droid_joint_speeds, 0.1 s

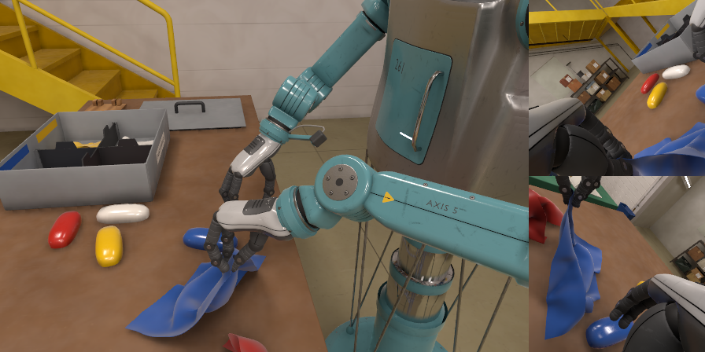R joints 40 16 -65 108 12 -84 52, 420 2 107, -1 -1 -100, 95 31 -1, 48, tips 15 15 124, 21 78 126, 4 79 125. L joints 33 58 -54 118 19 -41 47, 477 209 142, 29 -12 -95, -88 36 -31, 0, tips 13 -39 125, 20 -50 125, 4 -49 125. Torso joints 398. Base. Camera 489 628 510, -13 -87 -48, -99 15 0

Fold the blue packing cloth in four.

[0.00, -0.33, -0.09, -0.45, -0.11, 0.21, -0.02, 0.50, 0.000, 0.000, 0.000, 0.000, 0.000, 0.000, 0.000, 0.000, 0.000, -0.01, -0.04, -0.01, -0.01, -0.03, -0.01, 0.01, 1.00, 0.000, 0.000, 0.000, 0.000, 0.000, 0.000, 0.000, 0.000, 0.000, 0.000, 0.000, 0.000, 0.00]
